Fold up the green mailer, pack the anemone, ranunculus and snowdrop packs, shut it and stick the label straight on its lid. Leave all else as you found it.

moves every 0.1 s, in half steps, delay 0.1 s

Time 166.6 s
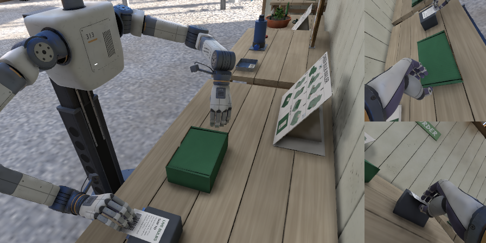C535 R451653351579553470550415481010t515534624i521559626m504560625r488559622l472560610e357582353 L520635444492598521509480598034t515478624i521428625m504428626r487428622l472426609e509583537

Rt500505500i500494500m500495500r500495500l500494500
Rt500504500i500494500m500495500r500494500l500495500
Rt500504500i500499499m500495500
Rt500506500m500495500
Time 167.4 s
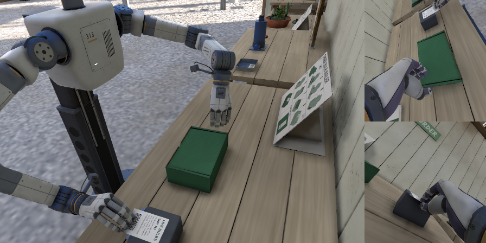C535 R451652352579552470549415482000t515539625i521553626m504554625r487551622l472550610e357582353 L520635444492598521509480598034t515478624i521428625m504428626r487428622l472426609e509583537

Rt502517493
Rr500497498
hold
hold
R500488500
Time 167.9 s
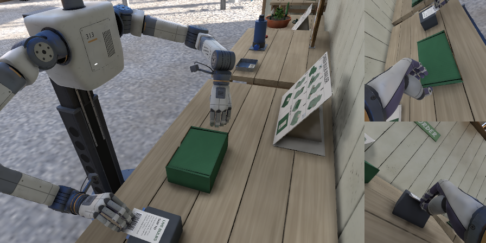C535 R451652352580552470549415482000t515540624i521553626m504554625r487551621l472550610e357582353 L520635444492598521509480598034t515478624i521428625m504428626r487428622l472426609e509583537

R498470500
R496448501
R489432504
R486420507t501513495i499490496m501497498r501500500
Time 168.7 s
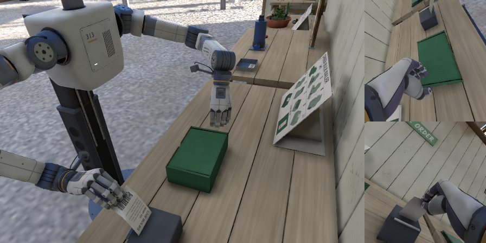C535 R451627357579553470550415481000t515542623i520552626m505554625r488550621l472550610e350562352 L520635444492598521509480598034t515478624i521428625m504428626r487428622l472426609e509583537

R574476595500502500500
R586494605e554600496
R590498605
R590498605
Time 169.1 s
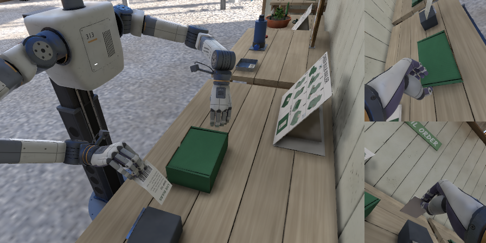C535 R466624377579553469550415481000t515542623i520552626m505554625r488550621l472550610e360579351 L520635444492597521509480598034t515478624i521428625m504428626r487428622l472426609e510583537

R586500606
R586498606500502500500
R586500606e606610547
R583506610e610600559
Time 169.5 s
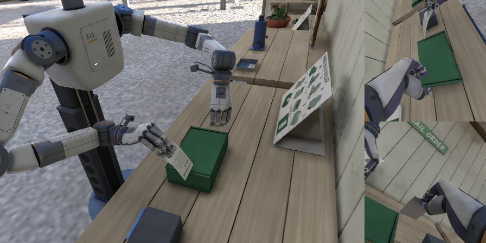C535 R484623398578553468549415480000t515542623i520552626m505554625r488550621l472550610e378603358 L520635444492598521509480598034t515478624i521428625m504428626r487428622l472426609e510583537

R577512610e605588570
R559518598t502512496m500495498r499500500e582572569
R539520579e560552559
R518516545
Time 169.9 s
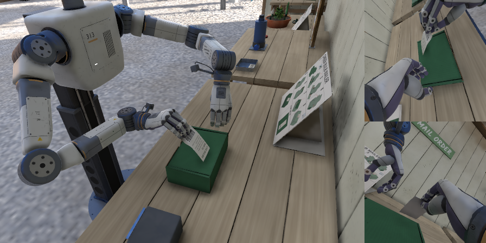C535 R496627418578553468550415480000t515542623i520552626m504553625r488550621l472550610e395618372 L521635444492598521509480598034t515478624i521428625m504428626r487428622l472426609e510583537

hold
R500502500
hold
hold
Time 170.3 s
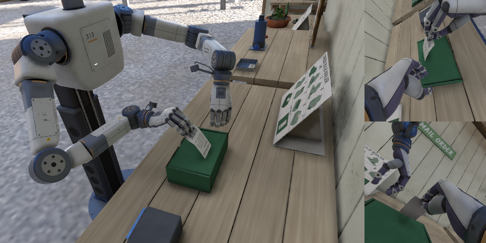C535 R497628420578553468549415480000t515542623i520552626m504553625r488550621l472550610e397619373 L520635444492598521509480598034t515478624i521428625m504428626r487428622l472426609e509583537

R500518500 L492506484
R498538500 L482512465
R494552501 L475518449
R492554500 L474518445
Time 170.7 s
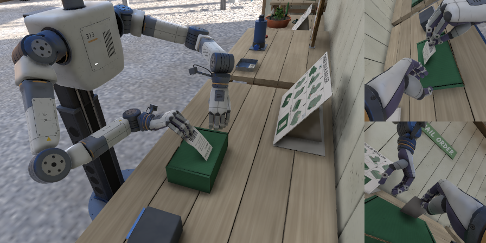C535 R496634420578553468550415480000t515542623i520552626m504553625r488550621l472550610e395620374 L518637438492598521509480598034t515478624i521428625m504428626r487428622l472426609e509585532

R491550504e494510509 L474524447e495506450
R490546506e496508509 L475526449
R491538504e496508507 L479526458
R491530502e494506507 L483524467
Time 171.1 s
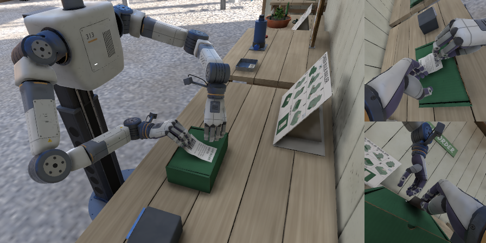C535 R495643421578553468549415480000t515542623i520552626m504553625r488550621l472550610e394622376 L513642428492597521509480598034t515478624i521428625m504428626r487428622l472426609e508586522

R496518501 L488528481
Rt501509497i500492497m500497498 L492532490
R500500500t500503499i500497499m500499499 L496530499
R500498500t500499500i500501500m500501500r500501500l500501500 L498522500
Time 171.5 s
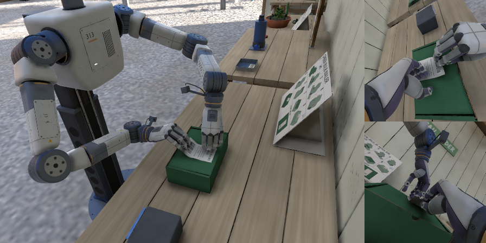C535 R494645421578553468549415480000t515542624i521552626m504554625r487550621l472550610e393623377 L511647425492598521509480598034t515478624i521428625m504429625r487428622l472426609e506589519

R500496500t500497500i499503500m500503500r500503500l500504500 L500514502
R500494500t500495500i500505500m500505500r500506500l500505500 Lm500498501
R500494500t500489500i500513500m500509501r500511500l500516500 Li500498501m500497501
R500494498t499488500i501510500r500512501 Lm500496501r500499500
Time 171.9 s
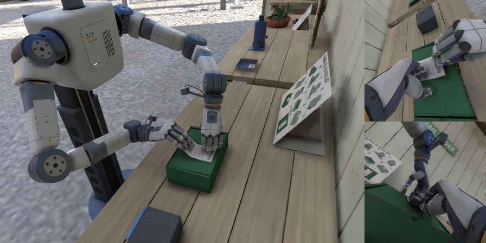C535 R494644421578553468549415480010t516534624i520558626m504559625r487556621l472557610e394623377 L511648425492598520509481598032t515478624i521430625m504431624r487428621l472426609e506589519

Rt499490499m500505500l501509499 Li500497501
Rt499494499l501503499 Lm500495502
Rl500501500 Lm500495502
Rt499500499 Li500496501
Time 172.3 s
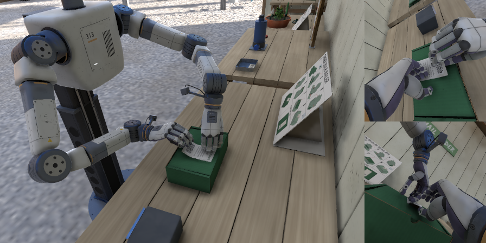C535 R494644421578553468549415480026t516523624i521565626m504564625r487564622l473567609e394622377 L511648425492598519509481598032t515478624i521430625m504430624r487428621l472426609e506590519

Rt499502500 Lm500494502
R496500501t499503500
R489498504t499504500 Li500496501m500493503
R482496506t499504500 Li500495501
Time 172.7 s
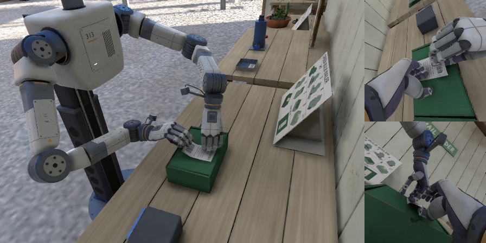C535 R494644421578553468549415480025t516524624i521565626m504564625r487565622l472567609e393622377 L511648425492598519509481598033t515478624i521430625m504430625r487428621l472426609e506589519

R472496506t498504500
R464496498500500500500t498504499 L501514502504500499500m499493502
R463498473t497504499 Li499495500m499493502
R470498446500498502500e465464457
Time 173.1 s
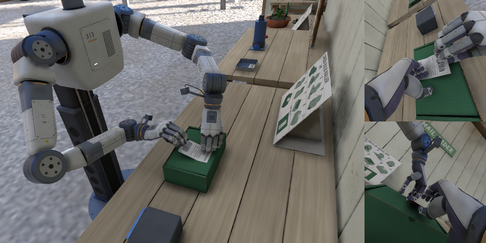C535 R488643420579553468549415480021t516528624i521565626m504564625r487565622l472567609e389621375 L511648425492598520509481598034t515478624i521427626m504429625r487427621l472426609e506589519

R483500424503492507500t498501500e463442438 L503514505m499492502
R501506418504486509500e468434437 Li500499500
R511516427504486509500t501500500e475444451
R512524447502488509500t501500500 Li500500501m500493503
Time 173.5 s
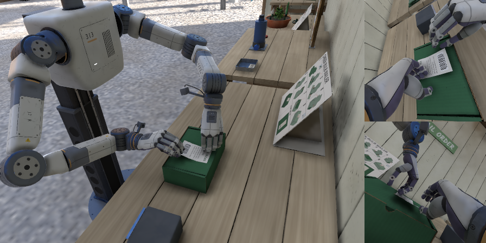C535 R486644405578557475554418483020t514529624i521565626m504564625r487565622l472567609e383610363 L511648425493598520509481598035t515478624i521426625m504429624r487427621l472426609e506589519

R508524473 Li500501500m500492503
R504522493 L500514500
L491514486m500492503
Rt500496501 L481514469i501501500
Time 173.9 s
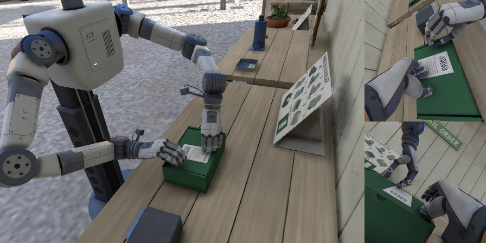C535 R487647403578559477556419484015t514534623i521565626m504564625r487565622l472567609e382608362 L510648424493598520508481598033t515478624i520428625m504430624r487427621l472426609e506590518

Rt501494502 L473512457
Rt501493502 L475506459i501499501m500489504
Rt502492502 L481492475m500488504
Rt501491502 L484478500m500488504
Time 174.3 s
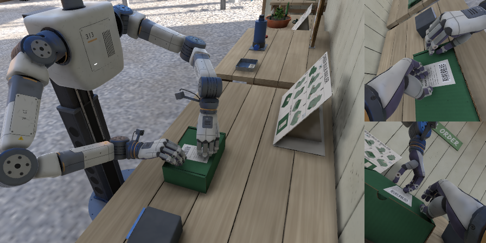C535 R487648402578559477556419484015t515534623i521565626m504564625r487565622l472567609e382608362 L506647417493598521508480598035t515478624i522428626m504428626r487428621l472426609e504589511

Rt501490502 L474474539m500490502
Rt501489502 L464482567m500502499e518494572
Rt501488502 L461504577m500508497e513502577
L467522562m500508497
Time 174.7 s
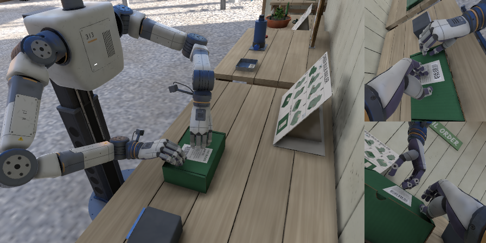C535 R487647402578559477556419484016t515533623i521565626m504564625r487565622l472567609e382608362 L499644428493598521509480598037t515478624i522428626m504423627r487427621l472426609e507589523

Rt501487502 L480534532m500505498
Rt501487503 L489534504
Rt501486503 L491520475m500501500
R502510500 L485512459i500498500
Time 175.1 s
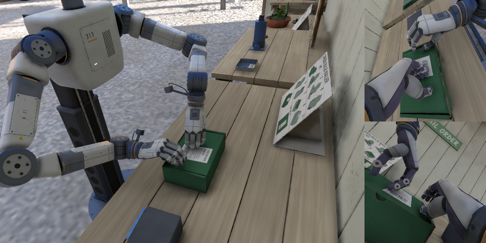C535 R487647402578558477556419484017t515532624i521565626m504564625r487565622l472567609e382608362 L496648431493598521508480598031t515478624i521432625m504432624r487429621l472426609e506591525

Rt501486502 L481510450i500495500m500496502
Rt502485502 L482506455i500494500m500495502
L488492471m500494503r500497501
R500504498t502476501i500507499m500508500r500508500l500507500 L499474494t500508501i500487501m500485503r500490501l500493500
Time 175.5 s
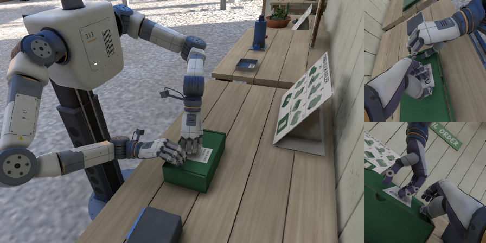C535 R487647402578558477556419484017t515532624i521565626m504564625r487565622l472567609e382608362 L492648423493597521509480598034t515478624i521428625m504430625r487428621l472426609e505592518

R494478488501498502500t501471500i500510499m500510500r500510500l500510500 L515452524498498500500t500508500i500491500m500484501r500491500
R484456474t500470500 L526442553496494499500i500495500m500493499r500494500e523468561
R465452449501496504500t499475499i500504500m500504500r500504500 L535444580493484496500m500501499l500498500
R454458425501494506500t498487498 L540452594489476493500i500501500
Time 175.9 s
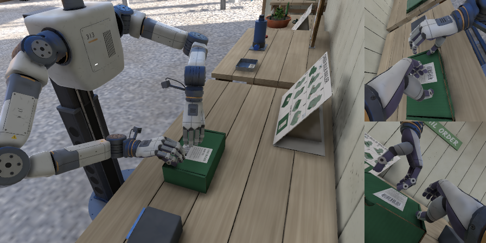C535 R484640397577560479558420484055t517504625i521574625m504574625r487574622l472577609e377601357 L497638432493598518504482598051t515485624i521420625m504418626r487420622l472419609e508587528

R448464414501494506500t498508500 L542458600485472492500
R450468416501494506500t499517500 L544462603485470492500
R457472430501494504500t499516500 L544464603485470492500
R467480447501496504500t500510500 L543466598485470492500
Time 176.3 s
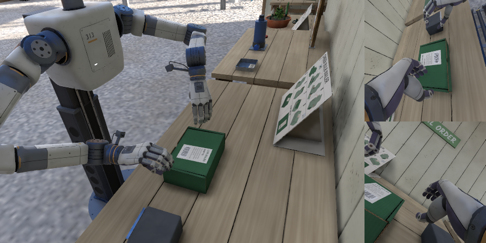C535 R475634381575563483562423486044t515515624i521574625m504574625r487575622l472577609e363583351 L505630451496600506483493598050t515486624i521420625m504420626r487420622l472418609e507584554

R482490471501498502500 L536470584487476493500
L527476562491482496500
L515488532497490497500
hold
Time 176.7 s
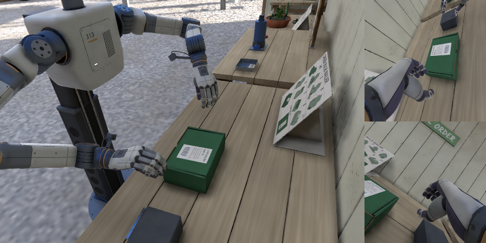C535 R472633378575564484563423486040t515519624i521574625m504574625r487575622l472577609e361578351 L511625464500600499469501595050t515486624i521420625m504420626r487420622l472418609e501581570

hold
hold
hold
hold
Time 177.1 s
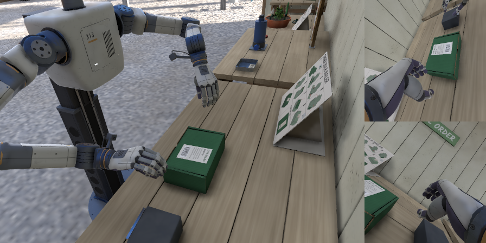C535 R472633377575564484563424486040t515519624i521574625m504574625r487575622l472577609e361578351 L511625464500600500469500595050t515486624i521420625m504420626r487420622l472418609e501581570

hold
hold
hold
hold
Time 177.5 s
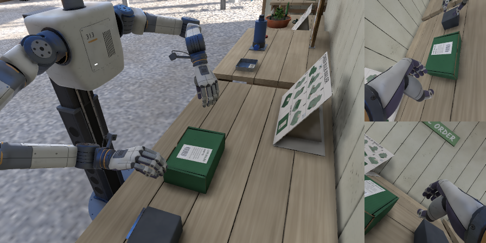C535 R472633377575564484563424486040t515519624i521574625m504574625r487575622l472577609e361578351 L511625464500600500469500595050t515486624i521420625m504420626r487420622l472418609e501581570

hold
hold
hold
hold
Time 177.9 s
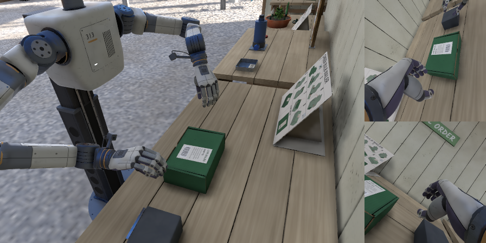C535 R472633377575564484563423486040t515519624i521574625m504574625r487575622l472577609e361578351 L511625464500600500469500595050t515486624i521420625m504420626r487420622l472418609e501581570

done
